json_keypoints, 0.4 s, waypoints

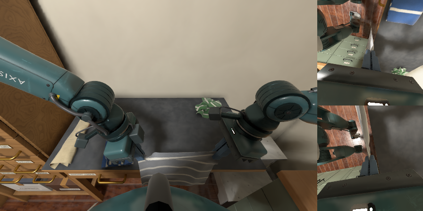R 295 -168 1025, -1 27 -96, 100 1 0, 2. L 291 54 1027, -1 -31 -95, 100 0 -1, 2. Base. Head 0 42. Camera 113 0 1380, 74 0 -67, 0 -100 0
{"right": {"points": [295.8, -200.5, 1140.3, 283.9, -168.1, 1024.8, 306.0, -167.9, 1024.7]}, "left": {"points": [291.9, 90.3, 1141.5, 302.1, 53.5, 1027.2, 280.0, 53.6, 1027.3]}, "base": [0.0, 0.0, 0.000], "head": [0.001, 0.735]}

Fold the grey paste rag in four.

{"right": {"points": [311.7, -196.5, 1106.3, 299.0, -168.2, 989.7, 323.5, -168.0, 989.7]}, "left": {"points": [307.8, 89.7, 1105.7, 319.7, 53.4, 991.3, 295.2, 53.3, 991.4]}, "base": [0.2, -0.6, 0.000]}
